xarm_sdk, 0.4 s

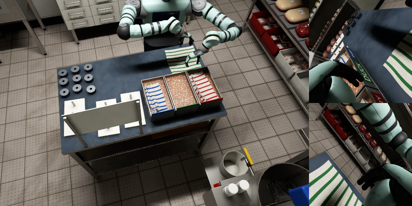R 369 107 975, 10 2 -99, -17 99 1, 53, tips 13 7 105, 18 72 105, 3 72 106. L 535 129 974, 13 3 -99, -18 98 0, 53, tips 12 -7 104, 18 -72 105, 3 -73 105. Base. Camera 1436 -189 2075, -50 4 -87, 8 100 0
right.set_servo_cartesian([368.7, 107.4, 975.4, 179.7, 6.0, -170.5])
right.set_gripper_position(558)
right.move_thumb(12.6, 6.8, 104.9)
right.move_index(17.7, 72.5, 105.4)
right.move_middle(3.1, 72.1, 105.6)
left.set_servo_cartesian([535.5, 129.0, 973.6, 179.7, 7.5, -170.0])
left.set_gripper_position(561)
left.move_thumb(12.3, -6.8, 104.4)
left.move_index(17.9, -72.4, 105.2)
left.move_middle(3.3, -72.7, 105.5)
base.move(0.0, 0.0, 0.0)

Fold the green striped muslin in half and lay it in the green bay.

right.set_servo_cartesian([322.4, 96.1, 930.9, 179.8, 0.1, -170.2])
right.set_gripper_position(562)
right.move_thumb(12.6, 7.3, 104.9)
right.move_index(17.7, 72.8, 105.4)
right.move_middle(3.1, 72.3, 105.6)
left.set_servo_cartesian([488.1, 115.9, 930.5, 179.8, 1.1, -170.3])
left.set_gripper_position(564)
left.move_thumb(12.3, -6.5, 104.4)
left.move_index(17.8, -72.7, 105.2)
left.move_middle(3.3, -73.0, 105.5)
base.move(0.0, -0.1, 0.0)
